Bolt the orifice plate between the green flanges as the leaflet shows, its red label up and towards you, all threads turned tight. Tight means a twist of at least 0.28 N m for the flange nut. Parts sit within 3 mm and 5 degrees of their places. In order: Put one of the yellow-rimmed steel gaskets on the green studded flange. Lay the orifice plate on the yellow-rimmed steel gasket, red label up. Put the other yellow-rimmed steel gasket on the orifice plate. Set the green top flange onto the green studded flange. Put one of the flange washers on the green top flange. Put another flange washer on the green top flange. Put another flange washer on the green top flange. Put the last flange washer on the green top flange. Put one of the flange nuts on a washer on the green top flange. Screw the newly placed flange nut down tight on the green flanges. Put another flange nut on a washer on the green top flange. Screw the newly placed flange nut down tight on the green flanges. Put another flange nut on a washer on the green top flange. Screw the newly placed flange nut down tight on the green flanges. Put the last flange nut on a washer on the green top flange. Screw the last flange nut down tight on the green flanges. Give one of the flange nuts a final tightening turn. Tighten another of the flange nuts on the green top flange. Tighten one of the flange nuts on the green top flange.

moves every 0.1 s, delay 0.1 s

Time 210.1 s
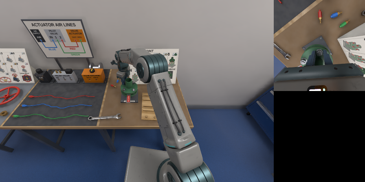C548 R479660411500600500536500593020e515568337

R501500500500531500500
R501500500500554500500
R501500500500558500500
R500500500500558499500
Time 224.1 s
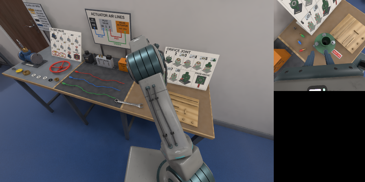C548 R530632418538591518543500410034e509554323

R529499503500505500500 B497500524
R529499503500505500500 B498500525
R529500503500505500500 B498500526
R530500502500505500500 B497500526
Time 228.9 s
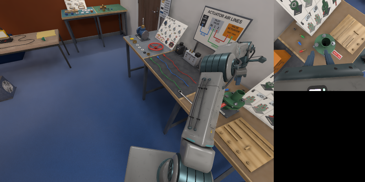C548 R665632382540590485465500406034e574566335

R512500490500503500500 B499500511
R511500491 B499500511
R511500491500502500500 B499500510
R510500491500502500500 B499500509
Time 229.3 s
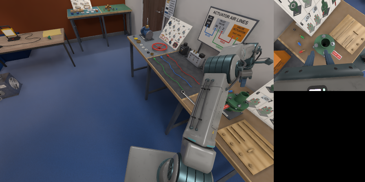C548 R670632378539590483461500408034e577567334

R509500492500502500500 B499500508
R508500493500502500500 B499500507
R508499492500502500500 B500500506
R507499493500502500500 B500500505
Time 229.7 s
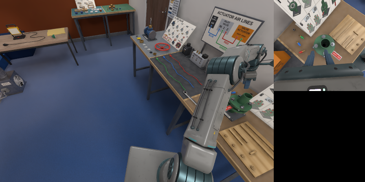C548 R674632374539591482459500409034e580568333

R506501495 B500500505
R505500495500501500500 B499500504
R504499496 B499500503
R503500496500501500500 B500500502
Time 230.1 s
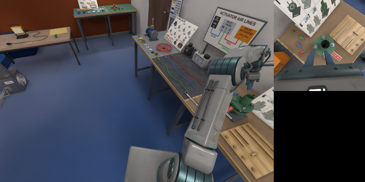C548 R676632372538591481457500410034e582568332

R503500497
R503500498
R503500497500501500500
R502500496 B500500499
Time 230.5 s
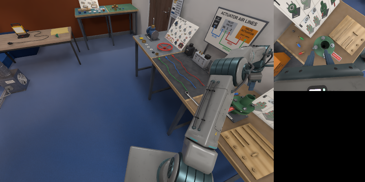C548 R678632371538591481456500410034e583568332

B500500497
R499499499 B501500496
R499499499 B502500495
R498500500 B502500494
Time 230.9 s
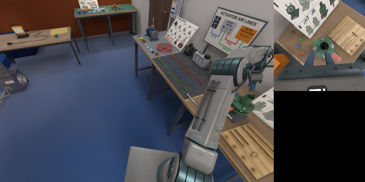C548 R678632370538591481455500411034e583568332

R496501501500499500500 B503500493
R495500501 B503500492
R494500503500498500500 B503500491
R494500503 B503500491
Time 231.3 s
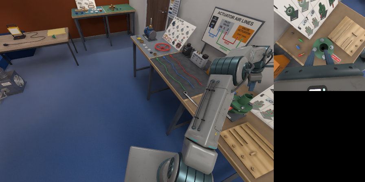C548 R677632370538591481456500410034e582567332

R493500503500499500500 B504500490
R491500504500498500500 B504500490
R490500505 B505500489
R490499504500498500500e489496503 B505500488
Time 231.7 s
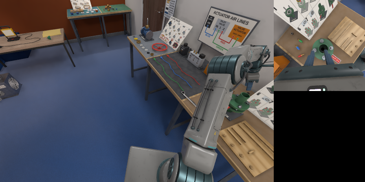C548 R674632371539591482458500409034e579566332

R490500505500498500500e489497503 B505500486
R488501506500498500500 B506500485
R488500504500498500500 B506500485
R487499506500497500500 B506500485
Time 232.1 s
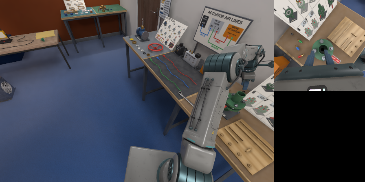C548 R669633373539590483461500408034e575564333

R485500506500497500500 B506500484
R484499507500497500500 B507500483
R484500507500497500500 B508500482
R484500506500496500500 B508500481
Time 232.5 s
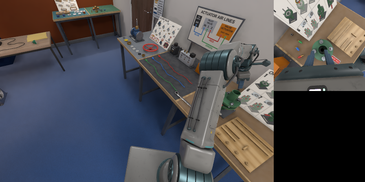C548 R663632376540590485465500406034e570562333

R483500506500496500500 B508500481
R482500507500496500500 B508500480
R481500507500497500500 B508500480
R480501507500496500500 B508500479
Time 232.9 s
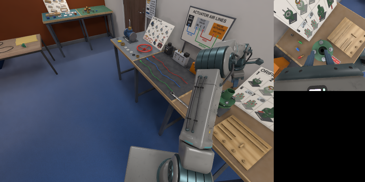C548 R656632379541590487470500405034e565559332

R480499506500496500500 B508500478
R479500506500496501500 B509500477
R478500507500496500500 B509500477
R477500507500496500500 B510500477
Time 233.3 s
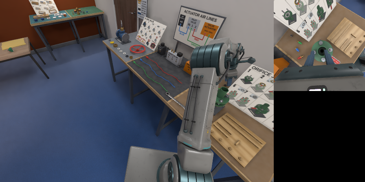C548 R648632382541590490475500403034e559556331

R476500506500496500500 B510500477
R477500506500495500500 B510500476
R476500506500495500500 B509500475
R475500505500496500500 B510500475
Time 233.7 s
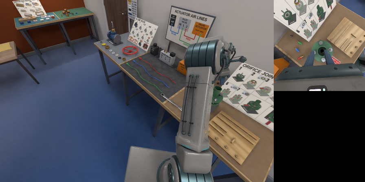C548 R638633384542590492482500402034e553553330

R475500505500496500500 B510500475
R475500505500495501500 B510500475
R474500504500495501500 B510500474
R473500503500495500500 B511500474
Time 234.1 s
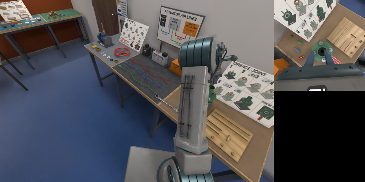C549 R628632387542590495488500401034e547550327

R473500504500495500500 B511500474
R473500504500495500500 B511500473
R473500502500495500500 B510500473
R472500502500495500500 B510500473
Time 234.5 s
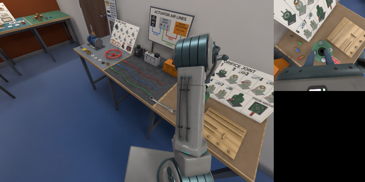C548 R616632388543590499496501400034e541547324

R471500502499495500500 B511500474
R472500502499494500500 B511500474
R472500501500494500500 B511500473
R472500499500495500500 B511500473
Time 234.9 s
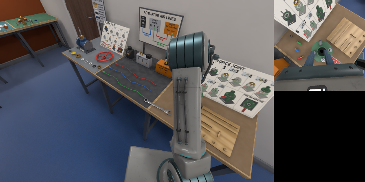C548 R605632390543590502504500400034e535544320

R472500499500495500500 B511500473
R472501500500495501500 B510500474
R472500499500495501500 B510500474
R472499498500495500500 B511500474
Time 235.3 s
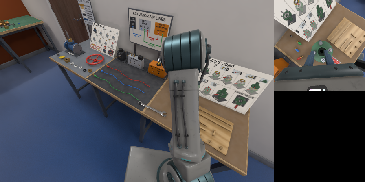C549 R593633389542590505511500401034e530541316

R472500498500495500500 B511500474
R473500498500495500500 B510500474
R474500496500495500500 B510500474
R473500496500495500500 B510500475
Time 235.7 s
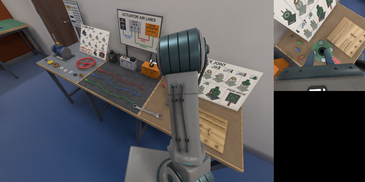C548 R581632389542590508518500402034e526539311

R472501497499495500500 B510500475
R474500496499495500500 B510500476
R475500494500495500500 B510500476
R475500495500495500500 B509500477
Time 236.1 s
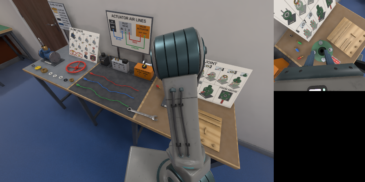C548 R570632387541590511526500403034e522537307

R475500495500495500500 B509500477
R476500494500495501500 B509500478
R477500494500496501500 B509500478
R478500494500496500500 B509500478
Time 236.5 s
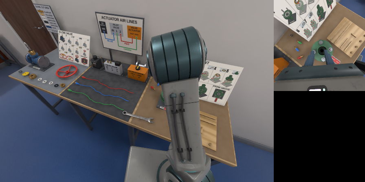C548 R559632385540590514533500406034e520535302

R478500494500496500500e491498490 B509500479
R478500494500496500500e492498490 B508500480
R479500493500496500500 B508500481
R480500493500496500500 B507500482
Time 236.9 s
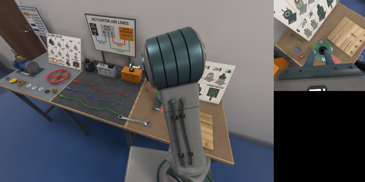C548 R550633383539590517538500408034e517534297

R481500493500496500500 B507500482
R481500493499496500500 B507500482
R482500493500496500500 B507500483
R483500494500497500500 B507500485
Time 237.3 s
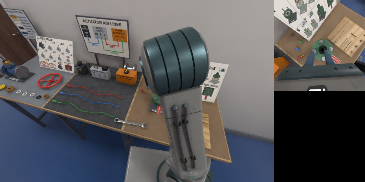C548 R542632380538590519544500410034e516533294

R484500493500497500500 B506500485
R485500494500497500500 B506500486
R486500494500497500500 B505500486
R486500494500497500500 B505500488
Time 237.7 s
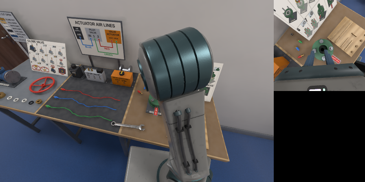C548 R535632377538590521548500412034e515532290

R487500494500497500500 B505500489
R488500495500497500500 B505500490
R489500495 B504500490
R490500495499498500500 B504500490
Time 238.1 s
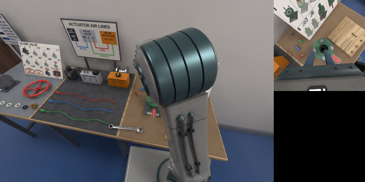C548 R529632375537590522552500414034e515531288

R491500495500498500500 B503500492
R492500496500498500500 B503500493
R492500496500498500500 B502500494
R492499497 B502500495
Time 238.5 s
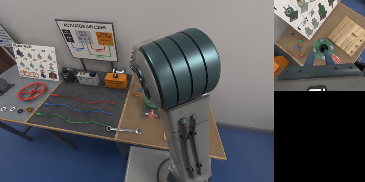C548 R525633373536590523554500416034e515531286

R494500498500499500500 B502500495
R495500498500499500500
R497500499 B501500497
R497500499500499501500
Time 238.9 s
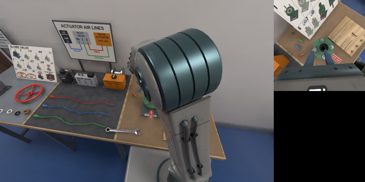C548 R522633372536590524556500417034e515530285

R497500499
R498500499500499500500
R498499499
hold
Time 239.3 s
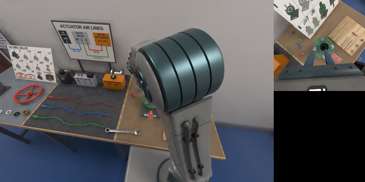C548 R521633372535591524557500418034e515530285

hold
R500500500
hold
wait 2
R497502512
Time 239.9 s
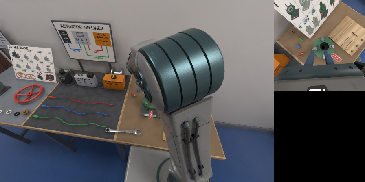C548 R521632372535590524557500418034e515530285

R493505525
R489510539
R487512546
R487512551
